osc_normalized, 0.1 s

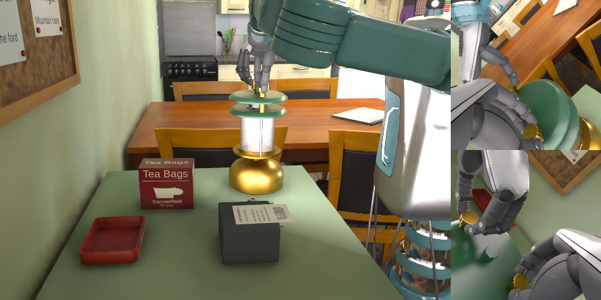R 486 -80 289, 0 0 -100, 85 53 -1, 17, tips 15 30 124, 24 62 125, 7 62 125. L 447 30 289, 0 0 -100, -29 96 0, 16, tips 16 -31 124, 23 -62 125, 6 -62 125. Base. Camera 312 959 441, 23 -92 -32, -97 -24 0

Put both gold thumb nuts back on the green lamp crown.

[-0.003, 0.006, -0.002, 0.001, 0.000, -0.335, 0.96, 0.000, 0.000, 0.000, 0.000, 0.000, 0.000, 0.000, 0.000, 0.000, 0.000, 0.000, 0.000, 0.003, -0.003, -0.333, 0.97, 0.000, 0.000, 0.000, 0.000, 0.000, 0.000, 0.000, 0.000, 0.000, 0.000, 0.000, 0.000]
